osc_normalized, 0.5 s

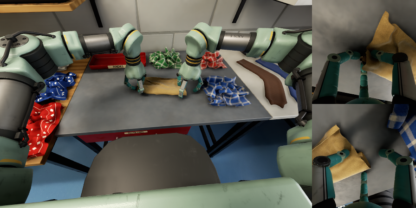R 505 -186 796, -1 1 -100, -91 -41 0, 80, tips 0 -48 146, 42 24 147, -42 24 147. L 537 49 791, 0 0 -100, 81 -58 0, 27, tips 0 28 142, 16 -9 140, -16 -10 140. Base. Head -5 51. Camera 102 -7 1207, 62 -5 -78, -8 -100 0

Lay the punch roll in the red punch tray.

[0.000, 0.000, 0.000, 0.000, 0.000, 0.000, -0.13, 0.000, 0.000, 0.000, 0.000, 0.000, 0.000, 0.000, 0.000, 0.000, -0.002, -0.007, -0.014, 0.000, 0.000, 0.000, 0.42, 0.000, 0.038, 0.027, 0.063, -0.037, 0.038, -0.066, -0.037, 0.038, 0.000, 0.000, 0.000, 0.000, 0.000]
